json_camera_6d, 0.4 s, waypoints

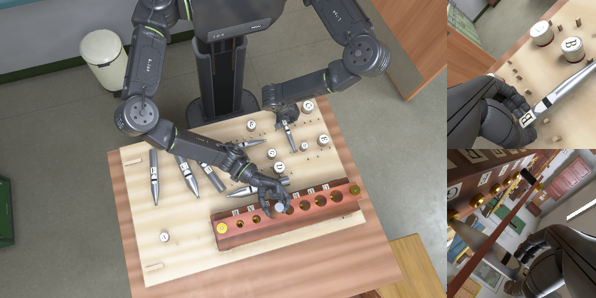R 147 172 937, 20 93 -32, 98 -20 4, 30, tips 12 17 105, 20 60 106, 6 60 105, -8 35 51, -18 33 47. L 220 -101 1205, -15 36 92, -95 21 -24, 21, tips 12 -22 105, 20 -57 106, 5 -54 106, -8 -34 56, -18 -33 50. Base. Camera 1133, -1 -33 -94
{"right": {"position": [0.147, 0.172, 0.937], "rotation": [0.030, 0.319, 0.947, 0.980, -0.198, 0.036], "gripper": 0.030, "thumb": [0.012, 0.017, 0.105], "index": [0.020, 0.060, 0.106], "middle": [0.006, 0.060, 0.105], "ring": [-0.008, 0.035, 0.051], "little": [-0.018, 0.033, 0.047]}, "left": {"position": [0.220, -0.101, 1.205], "rotation": [0.277, 0.908, -0.315, -0.949, 0.207, -0.238], "gripper": 0.021, "thumb": [0.012, -0.022, 0.105], "index": [0.020, -0.057, 0.106], "middle": [0.005, -0.054, 0.106], "ring": [-0.008, -0.034, 0.056], "little": [-0.018, -0.033, 0.050]}, "base": [0.000, 0.000, 0.000]}

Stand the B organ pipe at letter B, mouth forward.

{"right": {"position": [0.147, 0.173, 0.937], "rotation": [0.030, 0.318, 0.948, 0.980, -0.198, 0.035], "gripper": 0.030, "thumb": [0.012, 0.018, 0.105], "index": [0.020, 0.060, 0.106], "middle": [0.006, 0.060, 0.105], "ring": [-0.008, 0.034, 0.055], "little": [-0.018, 0.033, 0.047]}, "left": {"position": [0.219, -0.099, 1.207], "rotation": [0.272, 0.909, -0.315, -0.947, 0.194, -0.256], "gripper": 0.016, "thumb": [0.012, -0.022, 0.104], "index": [0.020, -0.047, 0.105], "middle": [0.005, -0.054, 0.105], "ring": [-0.008, -0.034, 0.055], "little": [-0.018, -0.033, 0.049]}, "base": [0.000, 0.000, 0.000]}
